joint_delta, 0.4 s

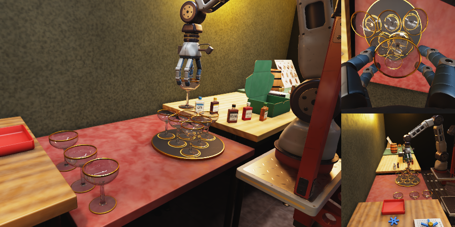R joints -13 8 113 0 58 -97, 731 102 287, 0 0 -100, -34 94 1, 76, tips 19 -47 147, 18 45 147, -18 43 146, -18 -47 147. Torso joints 348. Camera 100 741 412, 72 -63 -28, -65 -76 5

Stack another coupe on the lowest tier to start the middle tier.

R592497537495467411485t500511499i500480498m500479497r500524498
